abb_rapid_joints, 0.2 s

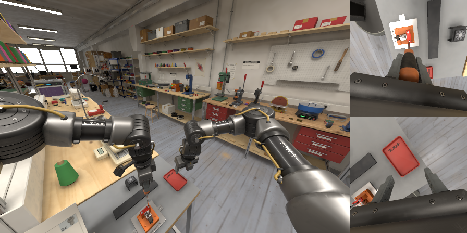R joints 101 36 -109 110 -70 -13 -17, 560 -249 148, 31 0 -95, 1 -100 0, 69. L joints 115 -8 -114 88 -63 26 99, 490 -41 212, -1 0 -100, 100 3 -1, 29. Torso joints 842. Base. Camera 136 -34 673, 85 -33 -40, -36 -93 0
T_ROB_R: MoveAbsJ [101.4,35.9,-109.4,110.3,-69.8,-13.2,-17.3], vmax, fine, tool0;
T_ROB_R: g_MoveTo 69.5;
T_ROB_L: MoveAbsJ [114.9,-8.4,-113.9,87.8,-63.3,26.0,98.5], vmax, fine, tool0;
T_ROB_L: g_MoveTo 28.8;
Set_torso [841.7];
Set_base [0.0,0.0,0.0];

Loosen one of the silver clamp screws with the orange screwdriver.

T_ROB_R: MoveAbsJ [101.4,35.8,-109.4,110.4,-69.9,-13.2,-17.2], vmax, fine, tool0;
T_ROB_L: MoveAbsJ [117.9,-9.3,-118.1,89.3,-57.7,28.1,72.7], vmax, fine, tool0;
T_ROB_L: g_MoveTo 0.3;
